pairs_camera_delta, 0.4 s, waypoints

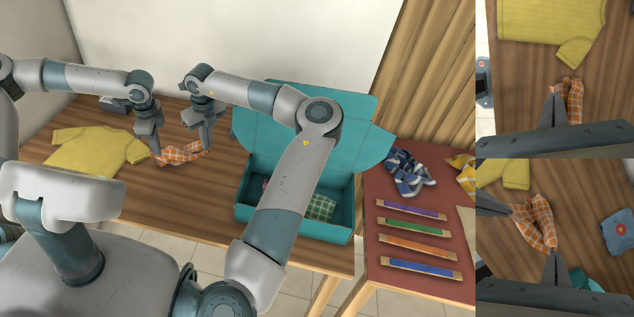R -102 -44 1042, -2 64 77, 80 -45 39, 2. L -268 -27 1049, -1 64 77, 6 -76 64, 2. Base. Camera 840, 3 -71 -70

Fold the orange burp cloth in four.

R: position x=-1 y=-34 z=-25 rotation rx=+2.8 ry=+9.2 rz=+11.1 grip=-1 | L: position x=-9 y=-46 z=-9 rotation rx=+3.1 ry=+3.8 rz=+3.7 grip=-2 | base forward=+0 left=+0 turn_left=+0.0
